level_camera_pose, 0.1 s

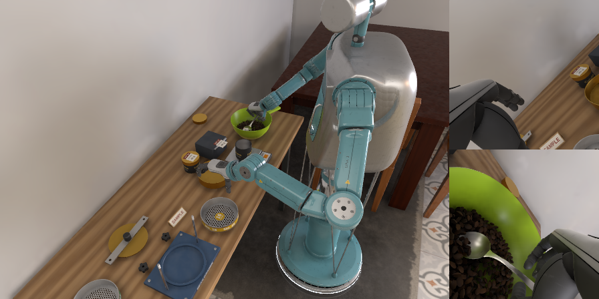R 111 1013 1421, 11 95 29, -75 -11 65, 12, tips 17 28 107, 17 67 108, 6 43 74. L -84 829 793, -25 95 16, 80 30 -52, 96, tips 15 12 123, 21 -106 124, 4 -106 125. Base. Camera 1076, -4 65 76, 100 6 0
R528753605511595529425489565012t500500500i500500500m500500500 L479707448475595516580530448096t500500500i500500500m500500500 B500500500

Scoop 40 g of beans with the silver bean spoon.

R528753605511595529425489565009t500504500i500497500
